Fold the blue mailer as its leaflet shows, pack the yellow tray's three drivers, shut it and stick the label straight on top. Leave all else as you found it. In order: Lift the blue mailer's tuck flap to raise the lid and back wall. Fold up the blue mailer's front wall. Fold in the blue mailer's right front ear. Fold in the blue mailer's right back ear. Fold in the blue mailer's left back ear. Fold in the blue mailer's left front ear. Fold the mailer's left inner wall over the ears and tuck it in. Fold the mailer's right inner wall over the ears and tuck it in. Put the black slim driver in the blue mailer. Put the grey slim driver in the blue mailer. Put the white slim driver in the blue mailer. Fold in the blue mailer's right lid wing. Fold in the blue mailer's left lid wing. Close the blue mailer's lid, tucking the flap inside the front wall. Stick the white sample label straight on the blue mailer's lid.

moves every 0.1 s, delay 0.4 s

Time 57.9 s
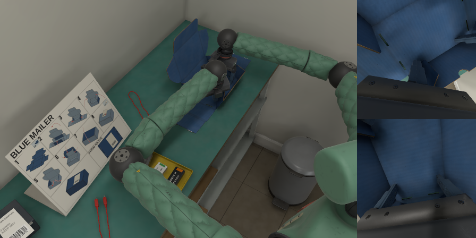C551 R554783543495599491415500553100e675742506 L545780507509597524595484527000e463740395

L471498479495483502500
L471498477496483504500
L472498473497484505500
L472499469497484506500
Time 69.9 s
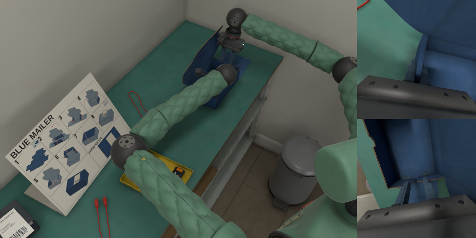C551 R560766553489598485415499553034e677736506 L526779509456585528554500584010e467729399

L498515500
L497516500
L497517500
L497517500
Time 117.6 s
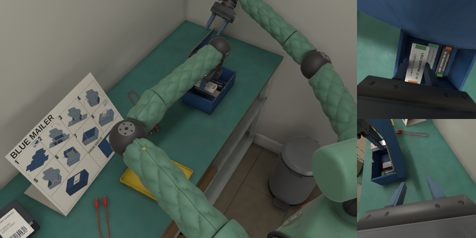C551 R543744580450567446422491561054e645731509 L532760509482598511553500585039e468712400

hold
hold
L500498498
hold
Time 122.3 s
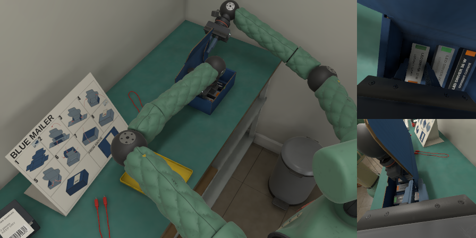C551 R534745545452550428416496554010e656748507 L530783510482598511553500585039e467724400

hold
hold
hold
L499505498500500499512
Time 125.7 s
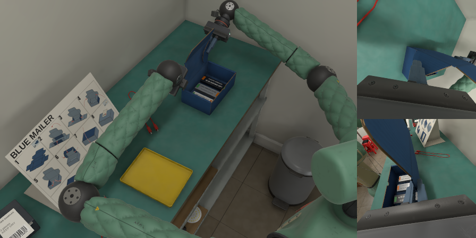C551 R535745545453550427415497553006e656748507 L508746494518581555544443569000e435730358

L508492517e512501520
R502499496503501503500 L506494510e508501513
R506499494506501509500 L506497500
R509500492508500513500 L509500494
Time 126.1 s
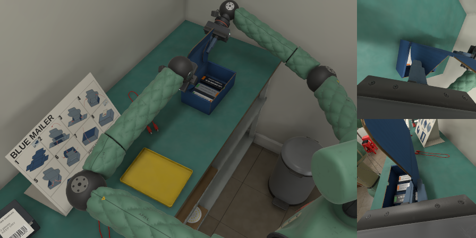C551 R534745545452549427415496553006e655748507 L517745500519582555544443569000e439729365

R510501491509500514500 L510503493
R509502491510500514500 L510507493
R509503492509500514500 L509509493
R509503493509500514500 L509510493
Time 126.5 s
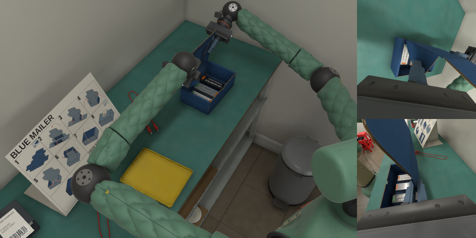C551 R536745545447549430417487554006e659750506 L520744503519581555544443569000e442727370

R509504493509500514500e517515494 L508511494
R509505493509500515500e519515493 L508512494
R509505493509500514500 L508513495
R508506494509500514500 L507513495
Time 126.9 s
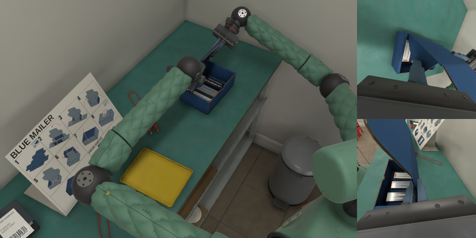C551 R540746542438546437422463550006e670756504 L524747500519581555544443569000e442729370

R507506494509499514500 L506513496
R506505495507500511500 L504510496
R503502497503500505500 L502505498
R501500499501500501500 Le502501503
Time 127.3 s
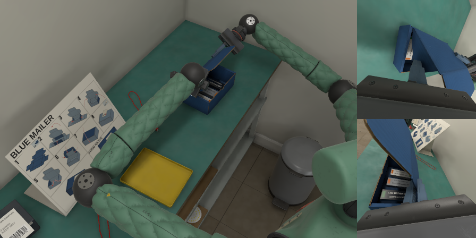C551 R544749539428540443432441544006e681762500 L528753498519581555544443569000e442732370

R500499499
hold
L500497498
L496485488500500501500
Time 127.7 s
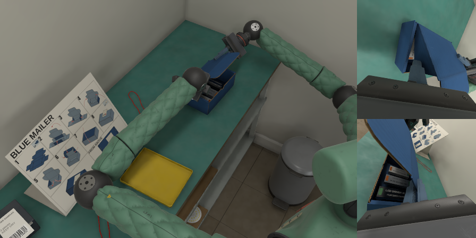C551 R545751538424535446440429538006e686767497 L529756498519581555544443569000e442735370

L494470477500499503500
L498459476501496508500
Re493502501 L506457483501493512500e505460511
L510454488500492515500
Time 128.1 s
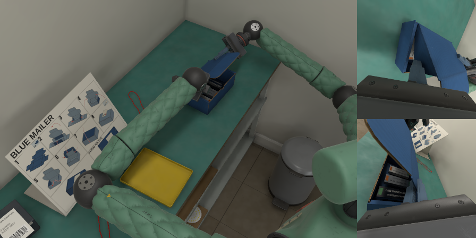C551 R546751538424535446441429538006e686767497 L529756497518581555544443569000e442734369

L511455490500492516500
L514463498501492516500
L518473510501493513500
L523482524501495512500e534472539
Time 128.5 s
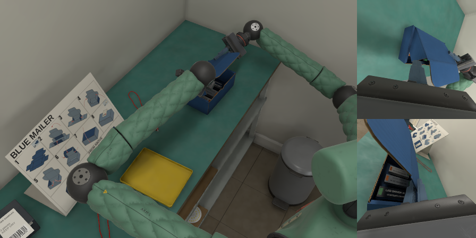C551 R546751538424535446440429538006e686767497 L529740489504582557546448572000e441722368

L526492534502496511500e538478541
L529495539503496511500e543484544
L529496540502496510500e546489544
L528497540502496509500e547490541
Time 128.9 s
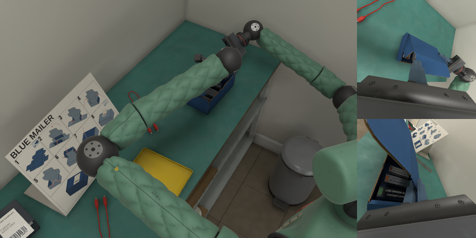C551 R546751538424535446440429538006e686767497 L536726491481580557548458576000e449704379

L526500542502496509500e549492539
L523503543502497509500e548498536
L519506541502498508500e545502532
L512505527
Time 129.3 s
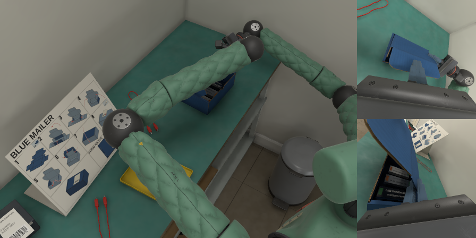C551 R546751538424535446440429538006e686767497 L548724508465575557550463579000e466694395

hold
hold
L498498498500500500500
L500499499
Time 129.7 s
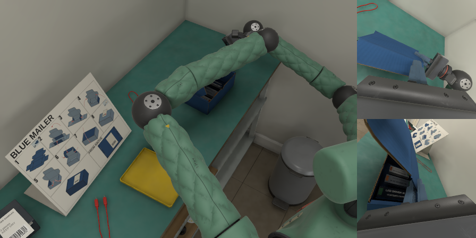C551 R546751538424535446440429538006e686767497 L557727525454569556551468580000e486691409

hold
hold
hold
R501499499501500501500 L507513492501503500500
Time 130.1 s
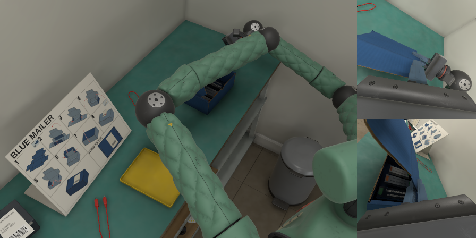C551 R546751538424535446440429538006e686767497 L557727526454568557551468580000e488691411

L514528487501505500500
L512531489501504500500e498521504
R500499499 L506527494e500517504
R501499499501500501500 L500523498e501516504
R501499499501500502500 L497522501499500499500
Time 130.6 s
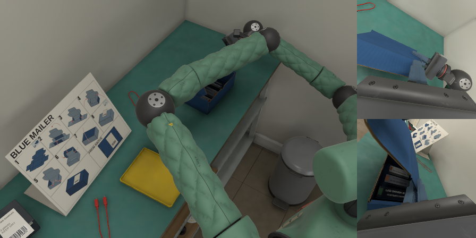C551 R546751538423535446441429538006e686767497 L559729525455568558552468579000e488692411

R501499499501500502500 L494519503
R501499499501501502500 L491516504
R501499498502501502500 L491513504
R502500498503500503500 L492511504
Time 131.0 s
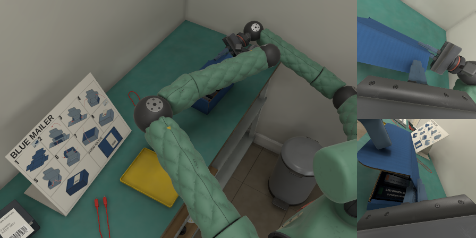C551 R546751538423535446441428537006e686768497 L562741523457567560555467577000e486698412

R503503497505500507500 L494513503e502510503
R505505496507500510500 L496515501
R506507495508500512500 L499515499
R506508495509499513500e506519490 L501515497
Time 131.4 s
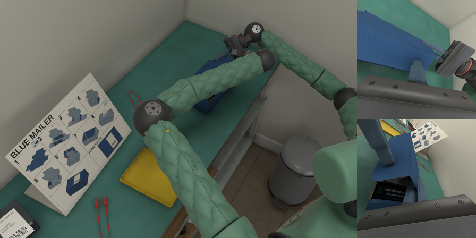C551 R546752538422533447444425536006e688769496 L559749525457568560555467577000e485703412

R505509495509499513500e504519490 L503514496
R504509495509500512500 L505510495
R503506496506500507500 L507498493500500500500
L507484489499501499500
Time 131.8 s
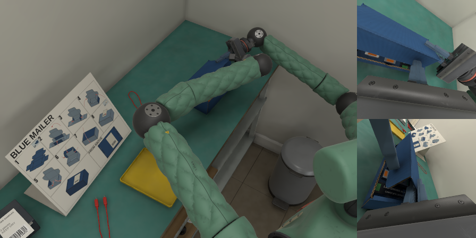C551 R548754537417527451455415528006e691774493 L558755525457568559555467577000e485706412

L496473485495502496500e491492493
L485470483491503493500e481492486
L478476488491503493500e482497487
L478487495493503494500
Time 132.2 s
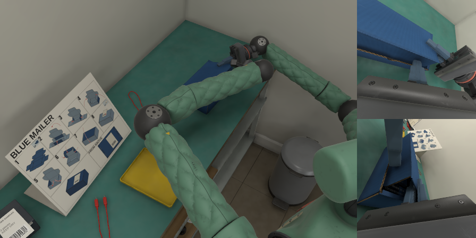C551 R549758536413519453470406517006e694781489 L561759523457568559555467577000e485708413

R500499499 L480499504496501497500
R500499499500499500512 L482505509
L489504506
hold
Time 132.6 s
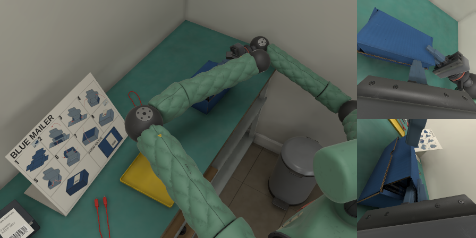C551 R549758536414519453470406517006e695781489 L556749518465577554555471578000e478704407

hold
R503496500
R515494507
R530491515e511494499 L501500498
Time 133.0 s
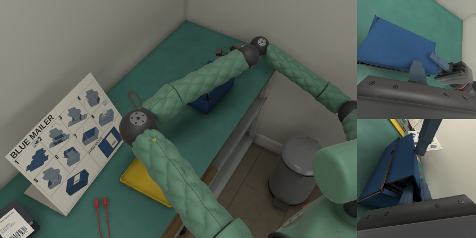C551 R549759536414519453470406517018e694781489 L550750520468580551555472578000e475706406

R538489520e515491499 L503507497
R536490519e512492499 L505514496
R522494511 L505517495
L504516496
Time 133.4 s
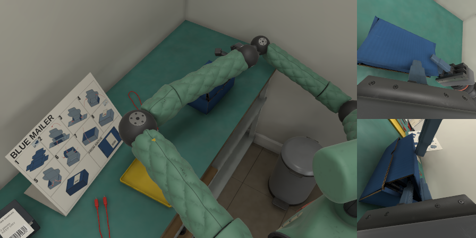C551 R552758537414519453470406517018e695780488 L549750520468580551555472578000e475706405

L503516496e504510504
L503513497
L502508497
L501506498
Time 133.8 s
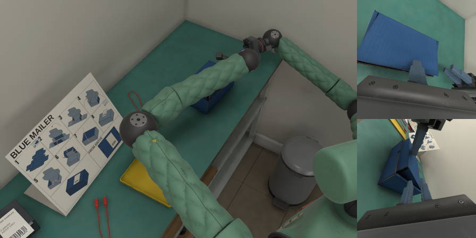C551 R565755544414519453470406517018e702776488 L550755519467579551555472578000e475709406

L500505498
L500504498
hold
hold
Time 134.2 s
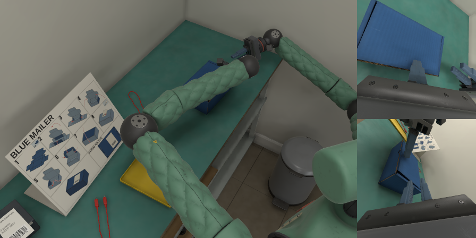C551 R565755545414519453470406517018e702777488 L552761519468580551555472578000e475711406

L500499499
hold
hold
hold
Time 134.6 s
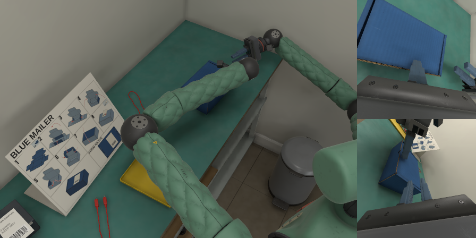C551 R565755545414519453470406517018e702777488 L552763519468580551555472578000e475713406

hold
hold
R499498498
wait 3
R506481500500501499500 L498479493500501500519
R511467500500502496500e503483506 L493461488500501501520e495482494
R507471502499504491500e502476509 L478456489499502503500e489478489
R499488504499505486497 L464466495498503504500e486484486
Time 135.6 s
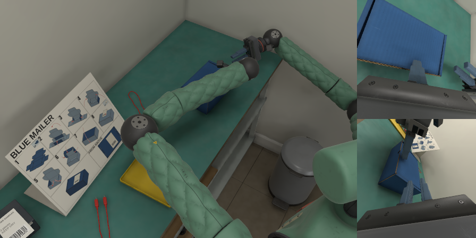C551 R565755544414519453470406517018e702777488 L552764519468580551555472578000e475713406

R493499508499506483500 L452471501497503504500e484487484
R492501509499507482500 L449473502497503504500e484487483
R493501508499508483500 L451472501497503505500
R495500507499508483496 L452471500497503505500
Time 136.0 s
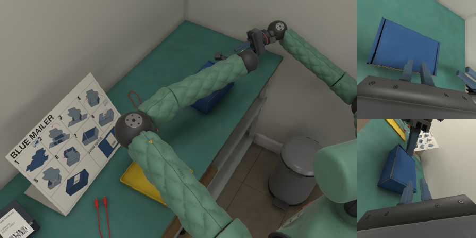C551 R568746545414526456463409519018e705770489 L546750515467579551558475577020e472706403

R495500507499507482500 L451471500498503506500
R494500507499507482500 L452473498498504506503e489489485
R493500507499507482500 L452476494497504506500e488489483
R494500507499507482500 L454476490496504506500e488491483
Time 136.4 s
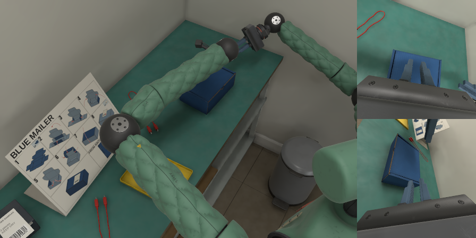C551 R565747549419547464443422526011e703761493 L525739517464579549563482576020e464699394

R495500507499507482500 L456480486496504506500e487493481
R495500507499508482496 L457482482496505507500e486494479
R495499507499507483500 L459485477496505507500e484495476
R496498507499507483500 L460487472496505508500e483495473
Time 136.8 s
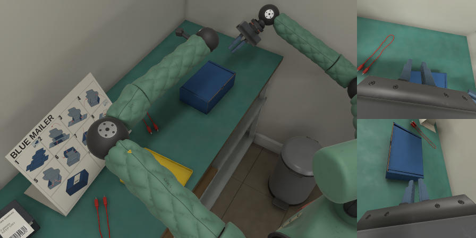C551 R562748553429563469430437533011e697753498 L507730516460578548568490573023e457692385

R495499506499507483500 L461489467496505508500e482496470
R495499506499507482495 L463491463495506509500e482497468
R495499506499507482500 L463494459495507509500e481498464
R496499506499507482500 L464496457495507510503e482499462
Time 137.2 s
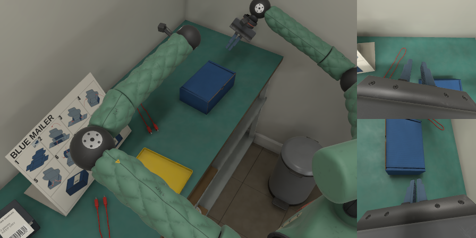C551 R560748557447581475419461544005e689746502 L486722508455577546574502567023e450688373

R496499506499508482500 L464496455494506510500e482500460
R497497506499507483500 L465496455494506510500e484501460
R498498504499504489500 L465496455494506509500e485502458
L465497455494506509500e486504457
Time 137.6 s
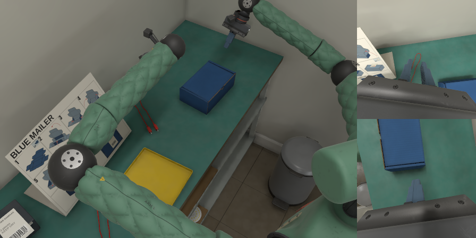C551 R558749560467592477417483553000e678740506 L470719492450573546579517560023e441684357

L464496455494507510500e487504455
L465495455495507510500e489505454
R500498498 L465496455495506509500e491507455
L464497455494506509503e492508454
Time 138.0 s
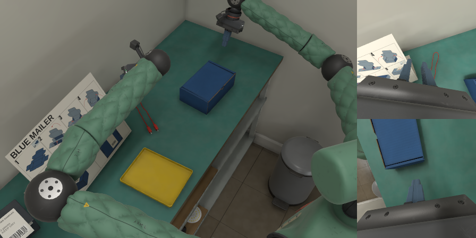C551 R557749562484596477420500560000e667734508 L455719474444570545580533550026e433683337

L465496456494506510500e494508455
L465497455495507510500e496511454
L465497455495507510500e497514451
L465496456495506510500e499514453
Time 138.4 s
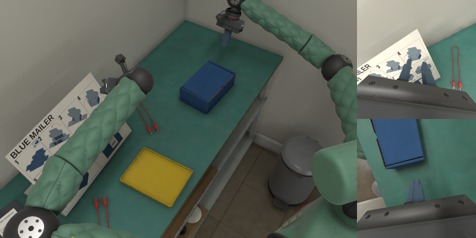C551 R557749562484596477420500559000e667734508 L440717455439565545579548539026e428684315

L465496455494506510500e501515454
L465496456494506509500e503515454
L465496455494507509500e505518453
L466497456495507510500e507519455
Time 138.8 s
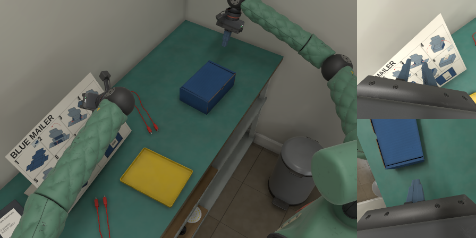C551 R557749562484596477420500559000e667734508 L425716437434559547574562527029e426688292

L466496456495506510500
L468497455495506510500
L473500456495506509500
L478503456495506508503
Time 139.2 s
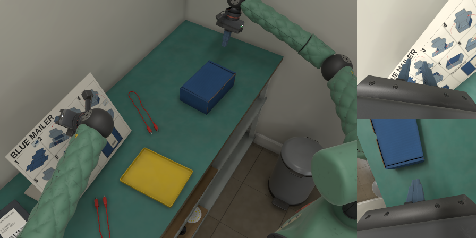C551 R557749562484596478420500559000e667734508 L410715418431554549567573514029e428695270

L482505455495506508500
L487507455496505508500
L493510455496505508500
L497512455496505507500
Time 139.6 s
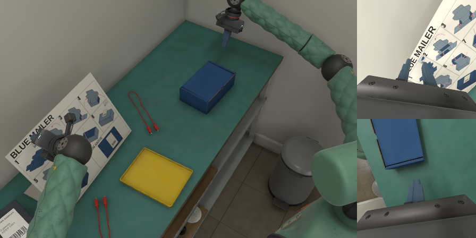C551 R556749562484596478420500559000e666734508 L397715400429548552557582502029e433704248

L502515455497504506500
L506519453497504506500
L511521453497503506500e533529460
L514522453497503505500e536532461
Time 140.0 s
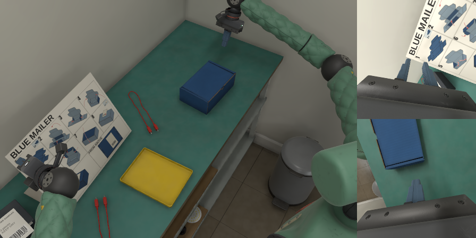C551 R556749562484596478420500559000e666734508 L391720381428543555547588493032e441716229

L515522454497504505500e539531464
R501499500 L514523454497504505500e543528464
L515524454497503505500e546526466
L514524455498503504500e548522468
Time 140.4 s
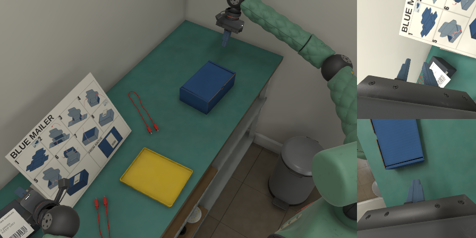C551 R556749562484596478420500559000e666734508 L394728361427539557538591486032e455729210

L507527467498503504500e537515477
L499531481498502503500e521508487
L487535500e497502501
L480537512e481498511
